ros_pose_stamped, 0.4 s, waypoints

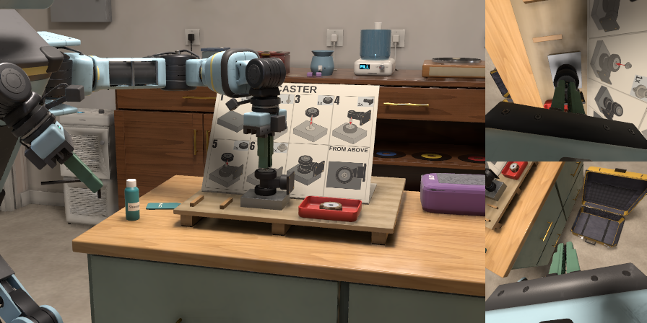R 515 -38 872, 41 49 -77, 76 -65 0, 4. L 525 496 804, 1 -1 -100, 5 100 -1, 8. Base. Camera 1309 -791 1154, -54 81 -23, 84 55 -1
right_pose: {position: {x: 0.5146, y: -0.0382, z: 0.8723}, orientation: {x: -0.853, y: -0.396, z: -0.307, w: 0.143}}
right_gripper: {position: 0.0043}
left_pose: {position: {x: 0.5245, y: 0.4959, z: 0.8040}, orientation: {x: 0.027, y: 1.000, z: -0.005, w: 0.003}}
left_gripper: {position: 0.0076}
base: {forward: 0.0000, left: 0.0000, turn_left: 0.000}

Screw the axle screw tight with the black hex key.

right_pose: {position: {x: 0.5146, y: -0.0382, z: 0.8725}, orientation: {x: -0.853, y: -0.396, z: -0.307, w: 0.143}}
right_gripper: {position: 0.0001}
left_gripper: {position: 0.0213}
